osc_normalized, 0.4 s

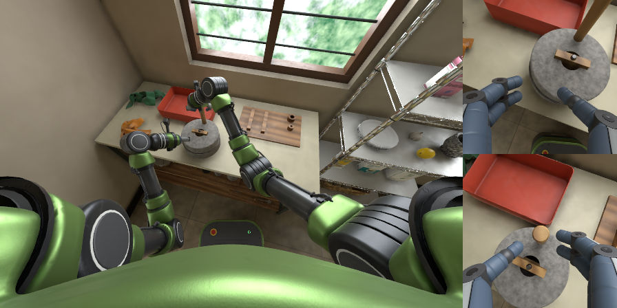R 673 154 235, 51 11 -85, 25 -97 2, 44, tips 0 -31 145, 12 30 147, -12 30 146. L 519 251 191, 61 2 -79, 3 -100 0, 47, tips 0 33 145, 12 -32 146, -12 -32 147. Base. Camera 100 2 795, 49 0 -87, 0 -100 0

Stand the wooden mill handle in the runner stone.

[-0.401, -0.087, 0.180, 0.000, 0.000, 0.000, 0.29, 0.000, 0.000, 0.000, 0.000, 0.000, 0.000, 0.000, 0.000, 0.000, 0.000, 0.000, 0.000, 0.000, 0.000, 0.000, 0.25, 0.000, 0.000, 0.000, 0.000, 0.000, 0.000, 0.000, 0.000, 0.000, 0.000, 0.000, 0.000]
